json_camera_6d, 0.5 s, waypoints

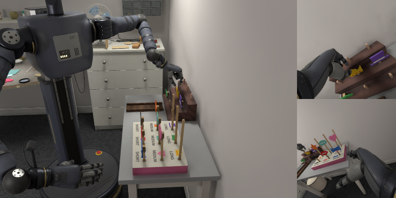R -224 234 844, 30 2 95, 95 5 -30, 96, tips 15 -12 123, 21 106 124, 4 106 125, -13 107 122, -28 104 102. L 169 -91 1390, 22 86 46, -97 21 6, 6, tips 15 -32 125, 15 -62 125, 6 -43 74, -10 -40 66, -22 -39 60. Base. Camera 719, -1 -89 -46
{"right": {"position": [-0.224, 0.234, 0.844], "rotation": [0.057, -0.998, 0.005, 0.952, 0.053, -0.302], "gripper": 0.096, "thumb": [0.015, -0.012, 0.123], "index": [0.021, 0.106, 0.124], "middle": [0.004, 0.106, 0.125], "ring": [-0.013, 0.107, 0.122], "little": [-0.028, 0.104, 0.102]}, "left": {"position": [0.169, -0.091, 1.390], "rotation": [0.047, 0.458, -0.888, -0.975, 0.214, 0.059], "gripper": 0.006, "thumb": [0.015, -0.032, 0.125], "index": [0.015, -0.062, 0.125], "middle": [0.006, -0.043, 0.074], "ring": [-0.010, -0.040, 0.066], "little": [-0.022, -0.039, 0.060]}, "base": [0.000, 0.000, 0.000]}

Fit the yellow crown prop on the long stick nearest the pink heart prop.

{"right": {"position": [-0.224, 0.235, 0.844], "rotation": [0.057, -0.998, 0.005, 0.952, 0.053, -0.302], "gripper": 0.096, "thumb": [0.015, -0.012, 0.123], "index": [0.021, 0.106, 0.124], "middle": [0.004, 0.106, 0.125], "ring": [-0.013, 0.107, 0.122], "little": [-0.028, 0.104, 0.102]}, "left": {"position": [0.172, -0.049, 1.417], "rotation": [0.049, 0.458, -0.888, -0.974, 0.217, 0.058], "gripper": 0.006, "thumb": [0.015, -0.032, 0.125], "index": [0.015, -0.062, 0.125], "middle": [0.006, -0.044, 0.073], "ring": [-0.010, -0.040, 0.066], "little": [-0.022, -0.039, 0.060]}, "base": [0.000, 0.000, 0.000]}
